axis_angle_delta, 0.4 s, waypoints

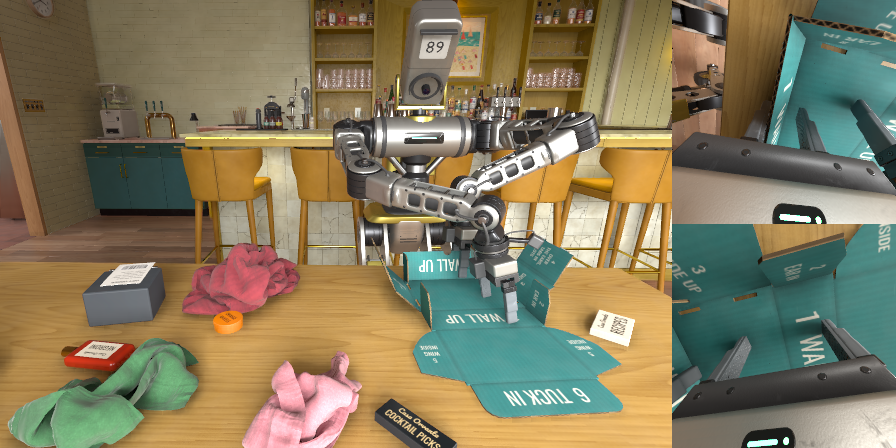R 511 67 17, 0 23 -97, 100 2 0, 100. L 351 42 26, 5 0 -100, 100 1 5, 36. Base. Camera 1191 -316 402, -96 5 -28, 5 100 0

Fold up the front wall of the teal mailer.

right position: -0.1 0.0 -1.9; rotation: -0.80 0.10 -0.59 0.2; gripper: 10.0
left position: 0.1 0.1 -1.5; rotation: 0.07 1.00 0.00 1.0; gripper: 1.8
base: 0.0 0.0 0.0
